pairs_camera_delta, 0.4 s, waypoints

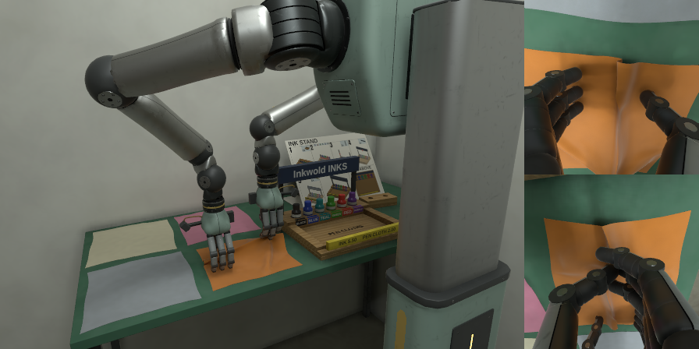R 20 174 991, 3 97 26, 39 22 -89, 0, tips 0 -1 140, 23 -8 142, 0 9 150, -23 1 142. L -125 235 939, 4 96 26, -38 -23 90, 67, tips 0 43 145, 23 -42 147, 0 -42 147, -23 -42 146. Base. Camera 490, -3 -96 -26

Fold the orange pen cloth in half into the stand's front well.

R: position x=+0 y=+0 z=+0 thumb thumb_x=+0 thumb_y=+9 thumb_z=-5 index index_x=+0 index_y=+0 index_z=+0 middle middle_x=+0 middle_y=-19 middle_z=-9 ring ring_x=+0 ring_y=+1 ring_z=+0 | L: position x=+0 y=+5 z=+1 grip=+1 thumb thumb_x=+0 thumb_y=+0 thumb_z=+0 index index_x=+0 index_y=+0 index_z=+0 middle middle_x=+0 middle_y=-1 middle_z=+0 ring ring_x=+0 ring_y=+0 ring_z=+1 | base forward=+0 left=+0 turn_left=+0.0
